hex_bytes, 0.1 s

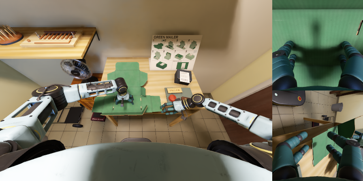R 205 630 226, -71 70 -1, -70 -71 -2, 45, tips 19 -31 131, 19 30 131, -19 30 131, -19 -30 131. L -89 648 306, 0 100 0, -100 0 0, 110, tips 19 63 131, 19 -63 131, -19 -63 131, -19 63 131. Base. Head 0 58. Camera 1523, 0 85 53, 100 0 0

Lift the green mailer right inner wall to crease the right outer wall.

7F884184C80080080099A80080080080080080080080080080080080080080080080080080026A800800800800800800800800800800800800800800800800800
